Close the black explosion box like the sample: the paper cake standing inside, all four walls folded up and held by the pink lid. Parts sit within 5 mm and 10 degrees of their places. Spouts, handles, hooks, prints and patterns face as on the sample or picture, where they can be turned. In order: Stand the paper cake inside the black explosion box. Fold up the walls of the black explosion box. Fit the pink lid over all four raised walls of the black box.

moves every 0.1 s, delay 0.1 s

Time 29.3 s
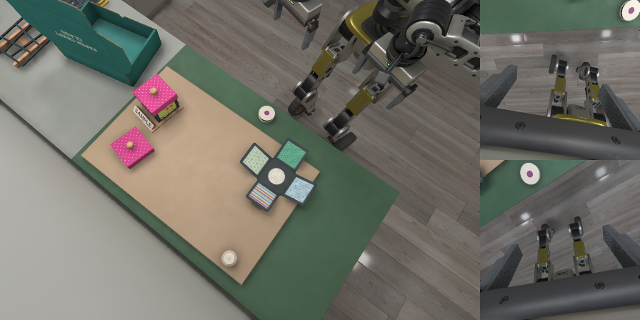C573 R538665392500600500441500581110e519621461 L585658345500600500441500581110e650618317

hold
B504500502
B514500506
B528500511
B541501516
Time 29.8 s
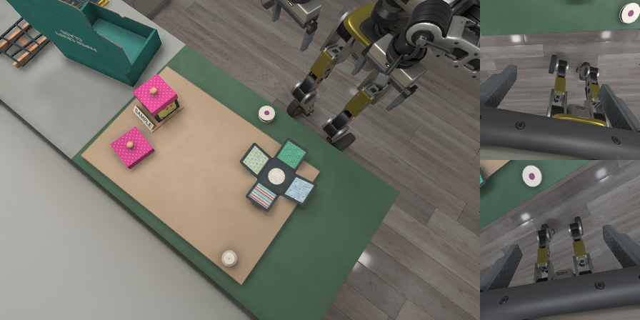C573 R536665389500600500440500580110e517621459 L584658343500600500440500580110e649618316

B552501520
B559501523
B562501525
B562502525
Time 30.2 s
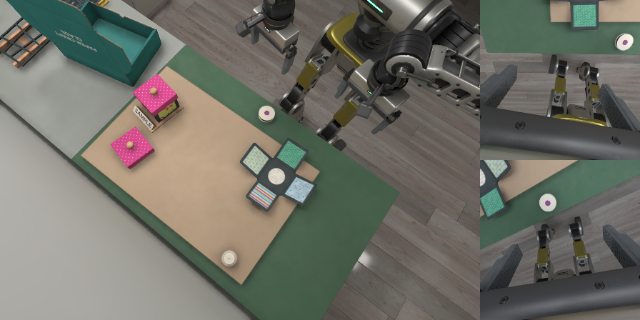C573 R519665366500600500435500576110e494620434 L569658323500600500434500576110e636618301

B559502524
L501500500 B552501521
B542500517
B530500512
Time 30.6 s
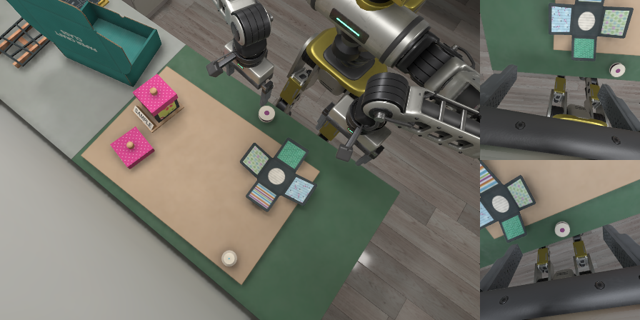C573 R505665345500600500430500571110e477621411 L559658305500600500430500571110e627618287

B516500507
hold
hold
hold
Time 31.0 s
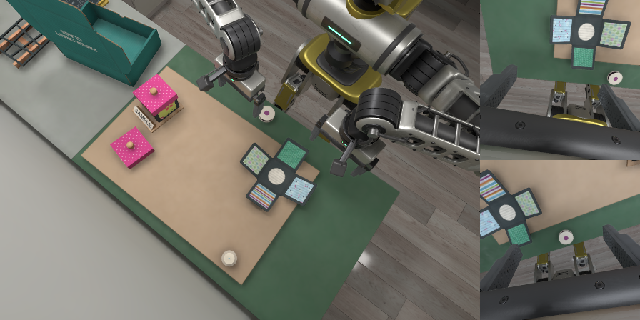C573 R503665342500600500429500571110e474621407 L557658303500600500429500570110e626618285

hold
hold
hold
hold
R488506499499500502460 L492508493499501501460
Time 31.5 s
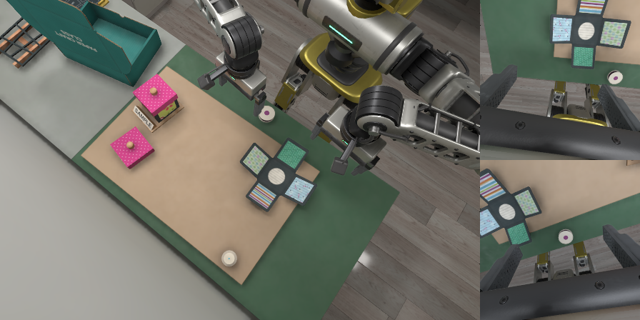C573 R503665342500600500429500571110e474621407 L557658303500600500429500570110e626618285

R475514498497501503460 L483516484498501503460
R462521497496501505460 L474524477496502505464
R456524496495501506473 L469528473495502506500
R453525496494501507500 L468530471495502506500
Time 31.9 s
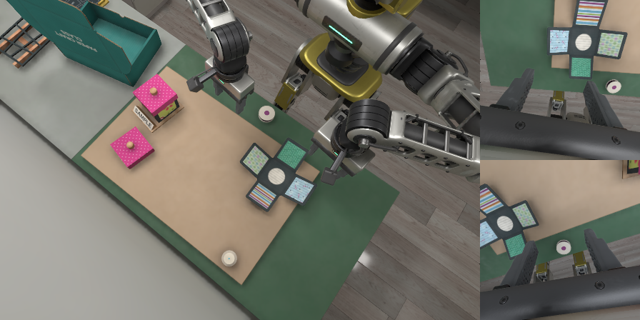C573 R492671340495600495430500571049e470626411 L549666295495600496431500572068e621622283

R452526496494502507500 L467531470495502506500e484510496
R452525496494502507500 L467531470495503506500e484509497
R452525496494501507500 L467530470495503507500
R453525496495501506500 L467530471495502507500
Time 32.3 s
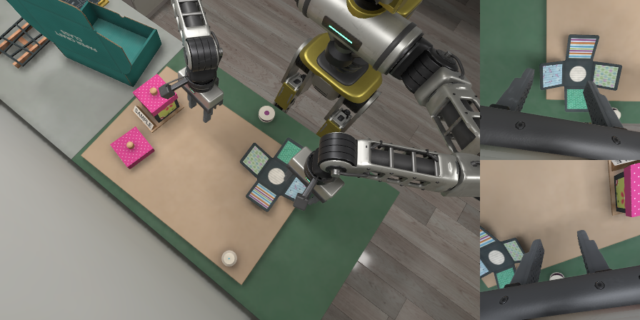C573 R471682338485598487432500573047e467633417 L536679282487599489433499574068e614627281

R453525496495501506500 L467530471495502506500
R452525496494501507500e497511506 L466530470495503506500
R452525496494502507500e497513504 L466530470495503507500
R453525495494502507500e497516501 L467530470495502507500
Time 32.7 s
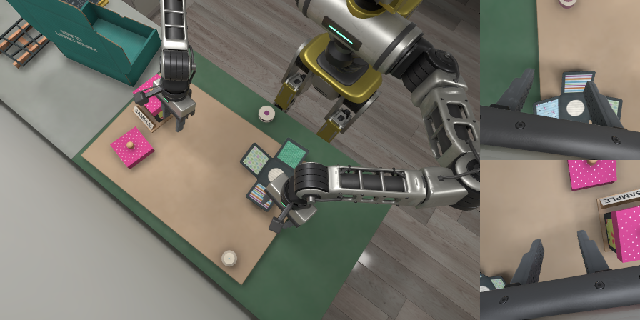C573 R451693336476595479433499574047e465639419 L523691269478596483436499577068e605634280

R453525495494501507500e498515500 L467530470495502507500
R453525496494501507500 L467530471495502507500
R454525496494501507500 L468529471495502506500
R459524496494501507500 L470526473495502506500
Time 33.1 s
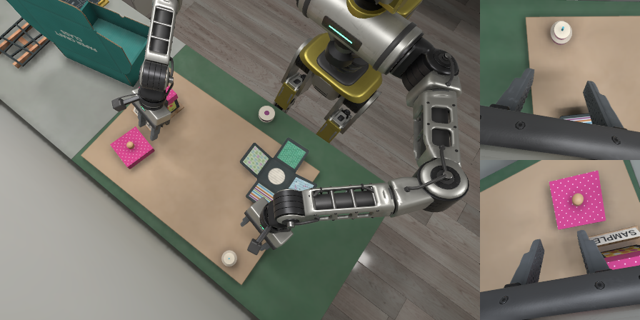C573 R431704333467590472434499575047e465646418 L509704256469592477439499579068e595643280

R466522497495501506500 L474523477496502505500e476516508
R478519497496501504500 L480517483497502504500e481514507
R487515498497501503500 L486511488497501503500e487512505
R495508499 L493506493e494505504
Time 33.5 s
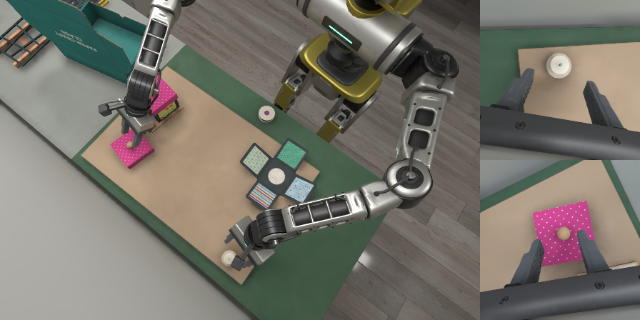C573 R418713332460586467435500576047e465651416 L500713247463589473441500581068e587650283

Le497502501
L499499499500500501500
L500500501
R500500500
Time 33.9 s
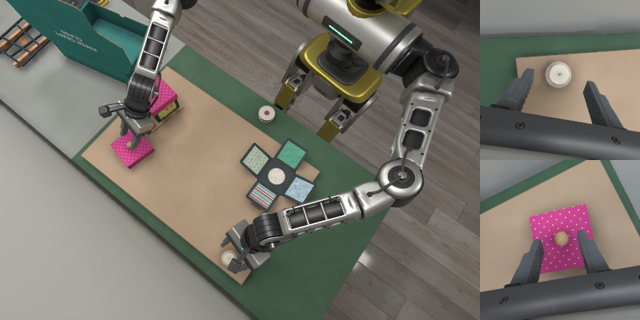C573 R418714331459585466436500577047e465651416 L499714246462588472441500581068e586650283

hold
hold
hold
R498507499 L498512498
R497514498 L495525496
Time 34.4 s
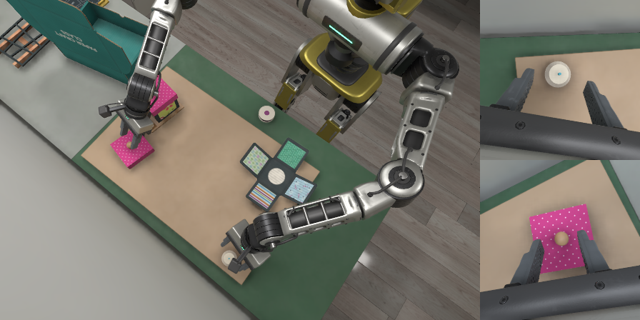C573 R417714331459585466436500577047e465652415 L498714246462588472441500581068e586651284

R497518497 L494532496
R497515497 L494528497
R498511499 L496520498
R499506499 L498512499
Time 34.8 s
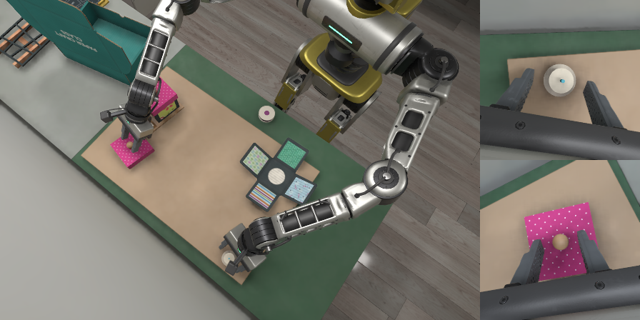C573 R416721330459585466436500577047e466655413 L496726244462588473441500581068e581659287

R499503499 L499505499
hold
hold
R500500500500500500460 L500500500500500500474
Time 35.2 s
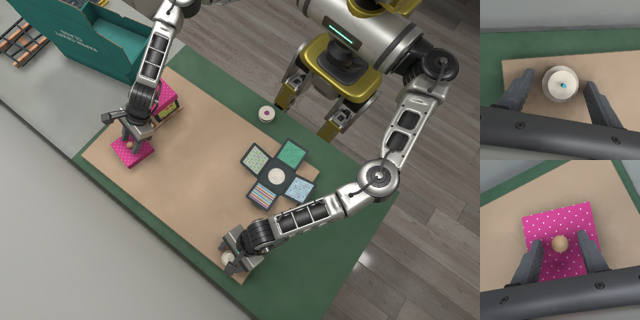C573 R416722330459585466436500577047e466656412 L496729244462588472441500581068e580660287

R500500500500500500460
R500500500500500500466
hold
R500498501 L500499500
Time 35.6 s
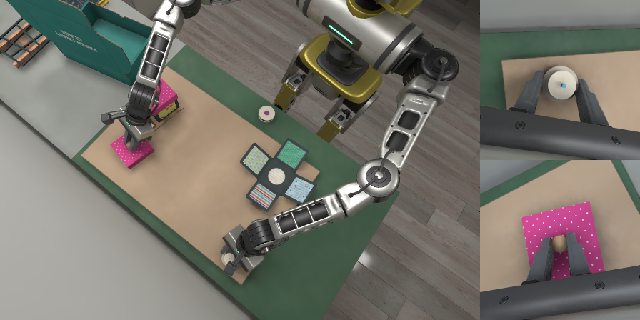C573 R416722330459585466436500577019e466656412 L496729244462588472441500581043e580660287

R500492501 L500492500
R500484500 L500484500
R500476499 L500476500e503484496
R500473500 L500474500e504481497
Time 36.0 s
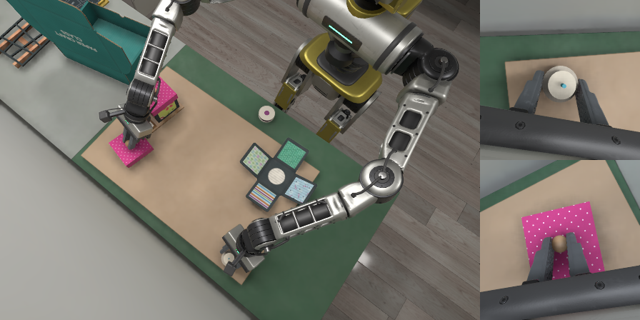C573 R416716330459585466436500577019e465653414 L496723244462588472441500581043e581657286

R500482501 L500482500e502488498
hold
hold
L500500500
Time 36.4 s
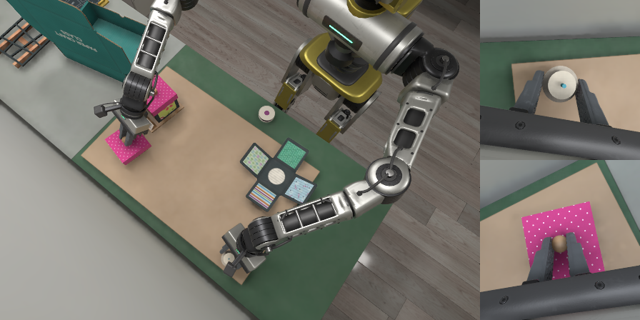C573 R416712330459585466436500577019e465651414 L496718244462588472441500581043e582653286

hold
R502499499 L501499502
R513497498499499499500 L505499508500505500500
R526495497498498499500 L510498517500510500500
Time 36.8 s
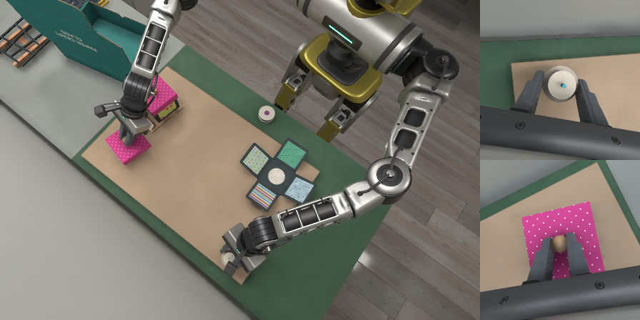C573 R418711330460585465435501576019e465650415 L497718246461588474443500582043e584653285

R539492497498497498500 L516497526500514500500
R548491496498497497500 L520496532500517500500
R551490495497496497500 L522497534500519500500
R552490494497496497500 L521496535500519500500e530493491
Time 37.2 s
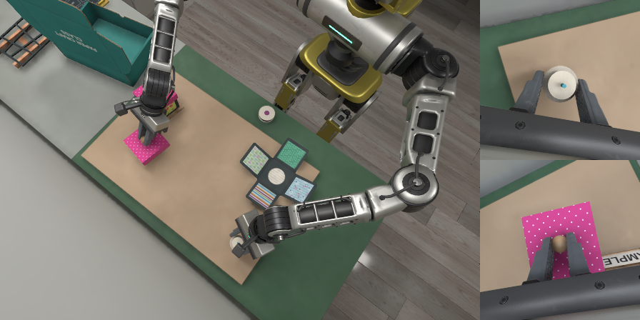C573 R437707329464585460432506573019e464648421 L504717258456588483464500593043e597650279

R552490494497496496500 L521496535500519500500e527493493
R551489494497496496500 L522497535501519500500e526496494
R551490495497497497500 L523497535501519500500e524498496
R552490495497497497500e501495496 L522496535500519500500e522498497
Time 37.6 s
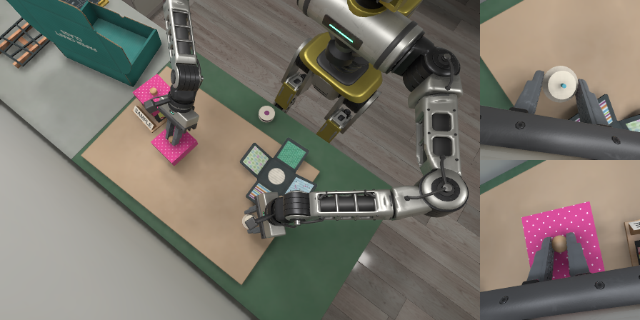C573 R459703327471584455429512569019e464645422 L513715274453588496491500600043e608648277

R552491495498496497500 L522497535500519499500e519498498
R551488494497496497500 L522495535501519500500
R551490495497496497500 L523498535501519500500
R552490494497496497500 L522497534500519500500
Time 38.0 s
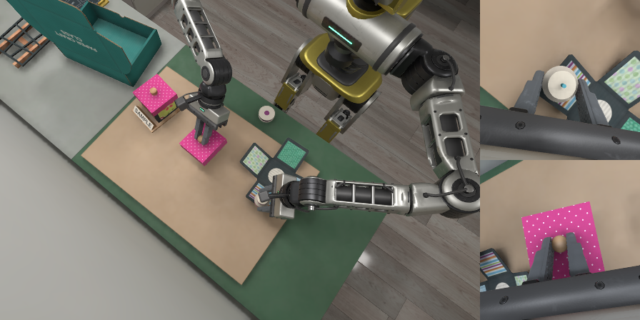C573 R481699326477583450426518564019e465643419 L522713289453588509519500598043e617648277

R552491494497496496500 L523499534500520499500
R551493495497496496500 L523500534500520499500
R546498496497496497500 L520502531500519500500e509500500
R539505496498496497500 L516505525501517500500
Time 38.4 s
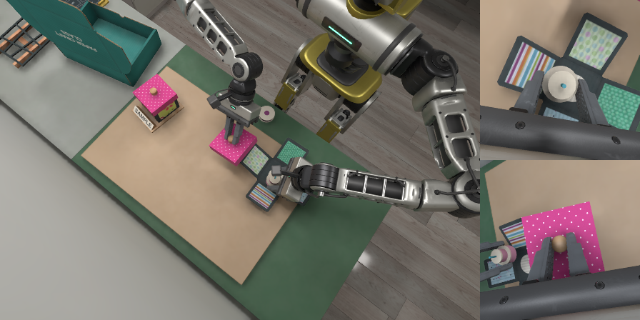C573 R502696325484582446423524559019e467642411 L531713303458588521546500589043e622648277

R525511497498497497500 L510508515501513500500
R512514498498498498500 L505510507500509500500
R503510500 L502506503
hold
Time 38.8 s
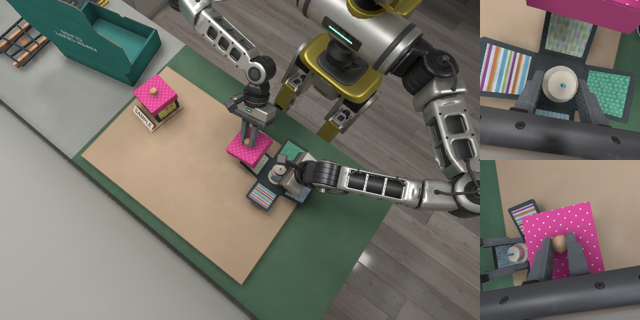C573 R509700324488581443422528556019e467646407 L533716308462588527558500581043e623650277

L500500500
hold
L500502499
L500512500
L500522500
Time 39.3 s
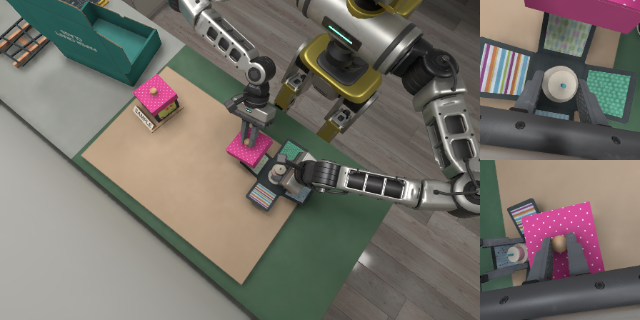C573 R509700324488581443422528556019e467646408 L533717308461588527558500581043e622651277

L500524500
L500520500
L500513500
L500508500
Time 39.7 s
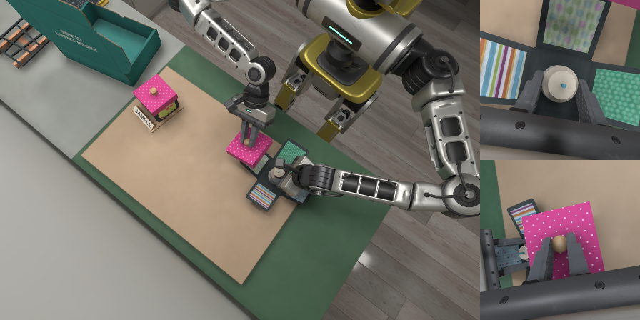C573 R509700324488581443422528556019e467646408 L533726308462588527558500581043e621655277

L500504500
L500502500500500500523
hold
hold
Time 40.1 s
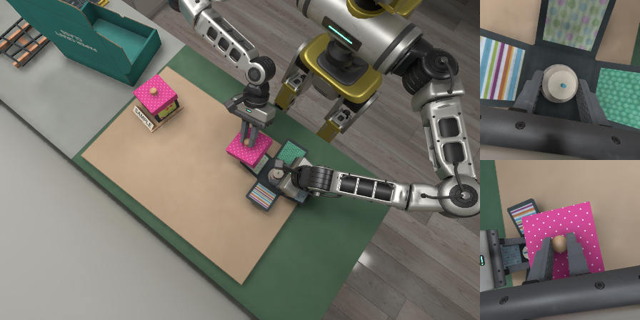C573 R509700324488581443422528556019e467646408 L533728308461588527558500581066e621655277

hold
L500498500
L500486500499501498500e499489499
L502473497497503496540
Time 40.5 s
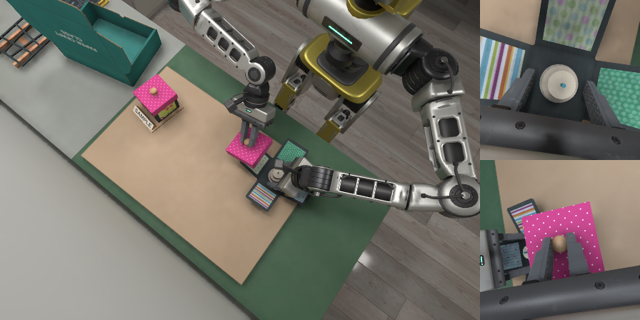C573 R509701324488581443422528556019e467646408 L533726308462589527558500581066e620654277

R500500500 L507466487494504494540
R501500499 L513468474493505492538
R505503496 L518481460493505492500
R508506493 L522496450493505492500e512492501
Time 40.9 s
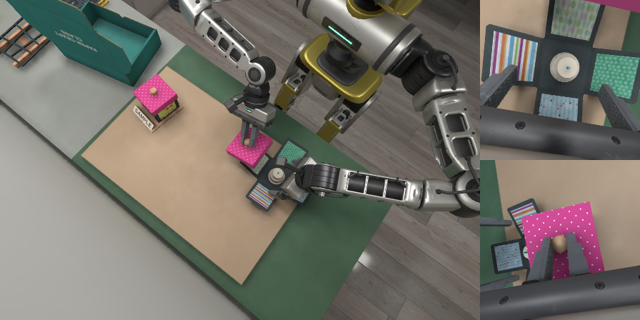C573 R510701324488581443422528556019e467646406 L539714298474594521564501577110e623647277

R511512491 L524503446493505493500
R512515491 L523505448494505493500
R510517493 L518511456495504494500
R506517495 L511516468495503495500
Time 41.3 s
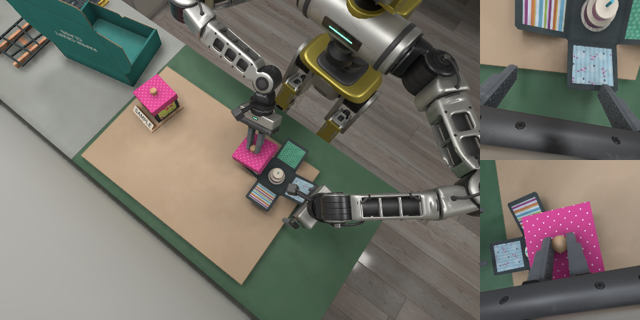C573 R515707320488581443422528556019e470650400 L549716277485598515569500572110e627647278

R503514498 L503519485
R502510499 L497518498
L496511502
hold
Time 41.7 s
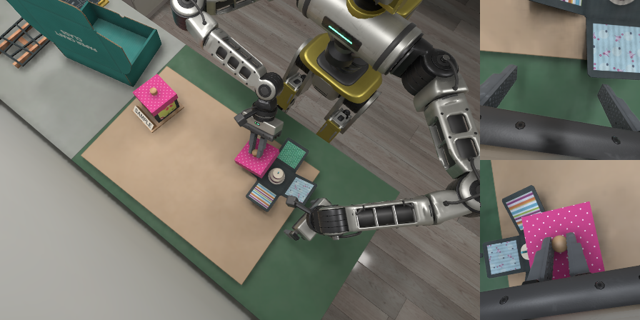C573 R516711320488581443422528556019e470652399 L549723273487598513570500571110e625649277

R500500500
L500500501
hold
R503499498 L497499503
R505497496 L494498505
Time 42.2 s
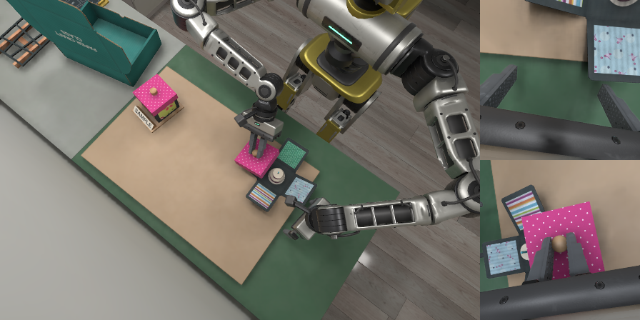C573 R516711319488581443422528556019e470653399 L549723274487598512570500571110e624649277

R507494494502500503500 L492493506e493493500
R509491492505500506500 L492487506
R512488491505500506500 L491484507
R512488491503500504500 L490485508
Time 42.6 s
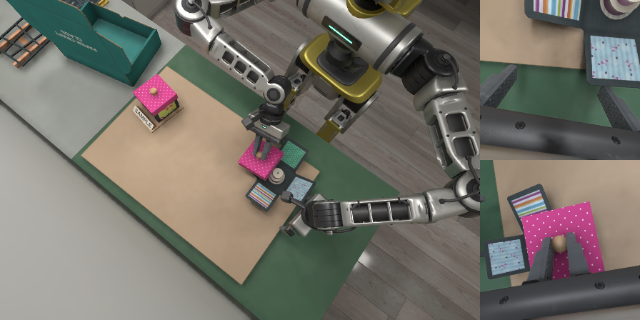C573 R520708316483583447421520558019e475649390 L545718276487598512570500571110e621646277

R512489491 L488487509
R513490490 L487488510
R514491490499500499500 L486490511503500502500
R513492490498499497500 L485493511506500506500
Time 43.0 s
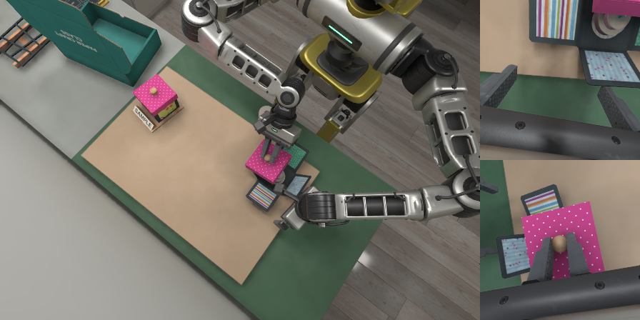C573 R526703312482583448421519558019e479646384 L539713280486598514570500571110e617645277

R512493490496499495500 L486498511510500509500
R511495491496500495500 L487500510513500512500
R509499493497500496500 L489503508514500514500
R508501494498500498500 L491505507515500514500
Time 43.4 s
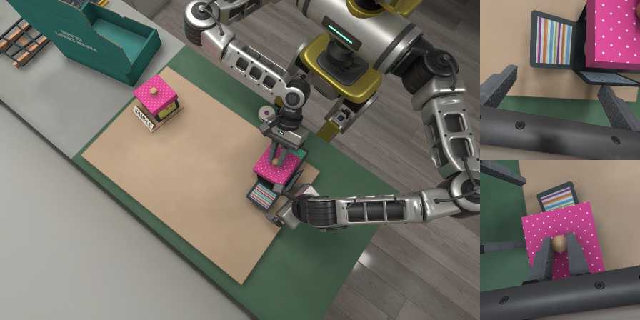C573 R530701309487582444422525557019e480647383 L534713284473592527570500571110e619648277

R506503495500500500500 L493506506515500514500
R505505496502500503500 L496506503515500514500e512516501
R504507497506500507500e514492484 L498507501515500514500
R504507498508500510500 L499506500513500513500
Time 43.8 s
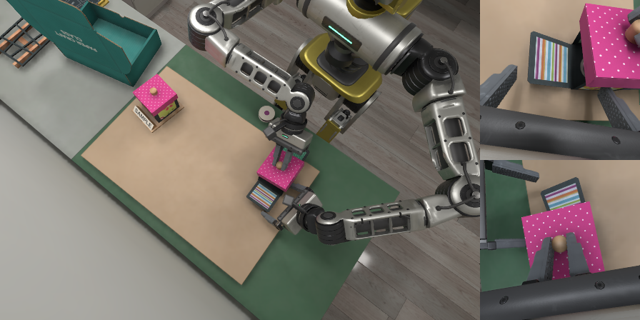C573 R532704307483583447421521557019e484647378 L531716286453574547571500571110e625657277

R503504498505500508500 L500504500508499508500
R501502500502500503500 L501502500503499503500
hold
hold
